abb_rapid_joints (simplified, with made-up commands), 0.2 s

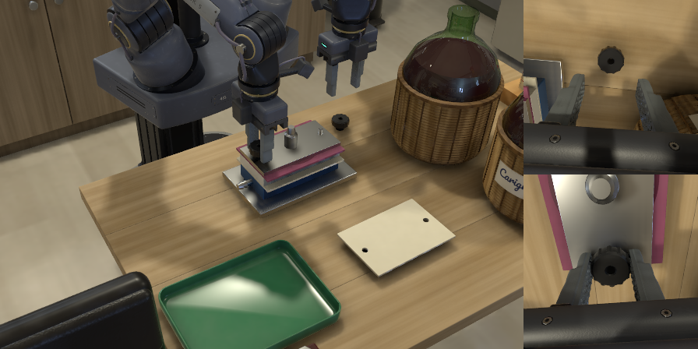R joints 3 27 2 90 -23 65 112, 493 -269 101, 0 0 -100, 97 -22 0, 35. L joints -29 42 4 84 -21 67 30, 470 -10 108, 0 0 -100, 22 97 0, 50. Torso joints 346. Camera 1163 -922 835, -54 53 -65, 70 71 0
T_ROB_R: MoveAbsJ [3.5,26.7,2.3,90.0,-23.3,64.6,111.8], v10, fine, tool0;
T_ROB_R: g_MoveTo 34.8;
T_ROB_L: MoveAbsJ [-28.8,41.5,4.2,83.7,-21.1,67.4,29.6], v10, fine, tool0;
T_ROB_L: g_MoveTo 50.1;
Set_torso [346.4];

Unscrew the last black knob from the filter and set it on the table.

T_ROB_R: MoveAbsJ [6.9,26.9,7.2,89.8,-25.5,65.6,85.5], v100, fine, tool0;
T_ROB_R: g_MoveTo 21.8;
